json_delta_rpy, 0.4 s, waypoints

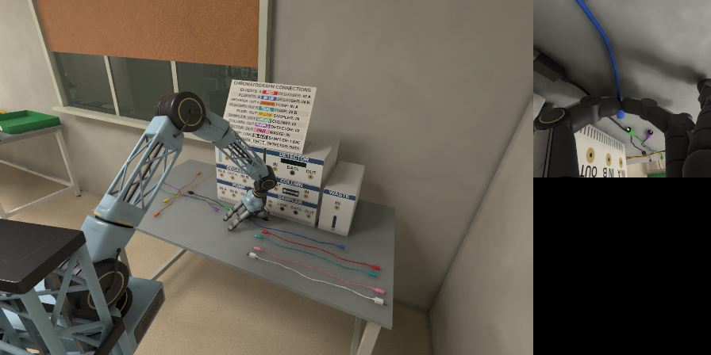R 703 -255 14, 18 33 -92, -74 67 10, 0, tips 0 -15 157, 30 110 168, 0 8 161, -30 101 174. Base. Camera -340 -492 774, 88 13 -45, 16 -99 4

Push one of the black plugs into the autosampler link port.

{"arm": {"position": {"x": 0.4, "y": -0.2, "z": 30.8}, "rotation": {"roll": -0.1, "pitch": -0.1, "yaw": -0.2}, "thumb": {"thumb_x": 0.0, "thumb_y": 8.6, "thumb_z": -3.7}, "index": {"index_x": 0.0, "index_y": -12.2, "index_z": 7.1}, "middle": {"middle_x": 0.0, "middle_y": -15.5, "middle_z": -9.2}, "ring": {"ring_x": 0.0, "ring_y": -4.2, "ring_z": 2.1}}}
